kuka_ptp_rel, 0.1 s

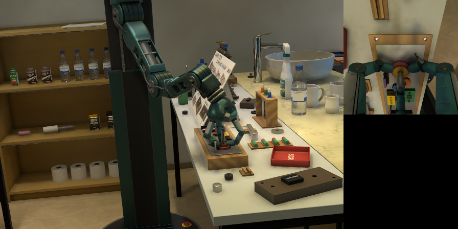R joints -28 36 75 21 -77 148, 546 289 873, 1 0 -100, -49 -87 0, 35, tips 0 -26 137, 23 13 136, -22 13 136. Torso joints 663. Base. Camera 1949 59 1373, -96 5 -26, 7 100 -7

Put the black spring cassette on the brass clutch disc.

PTP_REL {A1 0.00, A2 0.75, A3 1.75, A4 -0.16, A5 -2.34, A6 0.90}
GRIP(42.3)
SET_thumb({thumb_x 0.0, thumb_y -0.9, thumb_z 0.1})
